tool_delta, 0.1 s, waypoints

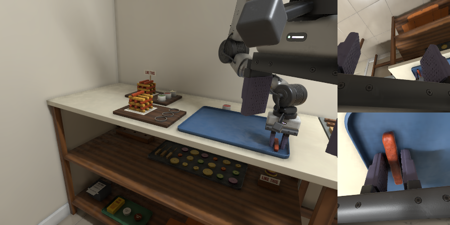R 393 327 609, 0 100 0, -89 0 46, 24. L 143 80 208, 0 100 0, -44 0 90, 94. Base. Camera 346, 1 35 94, 100 -4 0

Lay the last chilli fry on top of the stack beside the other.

R500500499501500500497 L500500500 B500500500
